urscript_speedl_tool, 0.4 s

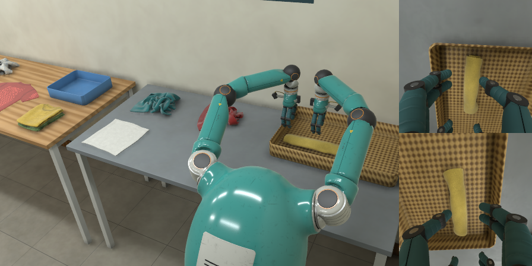R 422 1005 1448, -1 100 1, -52 0 -85, 50, tips 0 -34 145, 12 33 146, -12 33 146. L 309 1005 1515, 0 100 1, 52 -1 85, 50, tips 0 34 145, 12 -33 147, -12 -33 147. Base. Camera 1153, -5 56 82, 100 10 0

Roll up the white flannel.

speedl(in_tool([0.000, 0.000, 0.000, 0.00, 0.00, 0.00]), a=5) # right
rq_move(154) # right
set_thumb([0.000, 0.000, 0.000]) # right
set_index([0.000, 0.000, 0.000]) # right
set_middle([0.000, 0.000, 0.000]) # right
speedl(in_tool([0.000, 0.000, 0.000, 0.00, 0.00, 0.00]), a=5) # left
rq_move(155) # left
set_thumb([0.000, 0.000, 0.000]) # left
set_index([0.000, 0.000, 0.000]) # left
set_middle([0.000, 0.000, 0.000]) # left
set_base([-0.012, 0.067, 0.004])
